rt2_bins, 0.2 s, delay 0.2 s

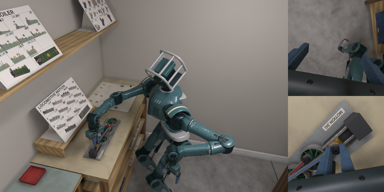R 559 44 83, -1 0 -100, 90 43 -1, 17. L 189 420 33, 0 0 -100, 42 -91 0, 110. Base. Camera 638 1092 1107, -32 -78 -54, -93 36 2

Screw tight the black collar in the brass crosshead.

0 128 128 128 128 127 90 181 128 128 128 128 128 128 0 128 128 128
